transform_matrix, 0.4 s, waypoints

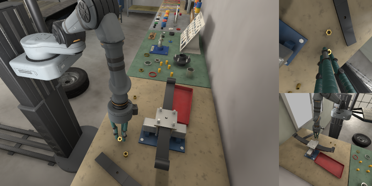R 478 -182 38, -1 -11 -99, -12 -99 11, 26. Base. Camera 633 -539 669, -14 72 -68, 98 21 2
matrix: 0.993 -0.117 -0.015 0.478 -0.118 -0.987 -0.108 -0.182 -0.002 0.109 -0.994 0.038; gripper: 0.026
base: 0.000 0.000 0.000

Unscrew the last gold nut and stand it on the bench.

matrix: 0.995 -0.098 -0.019 0.476 -0.100 -0.985 -0.138 -0.190 -0.005 0.139 -0.990 0.028; gripper: 0.018
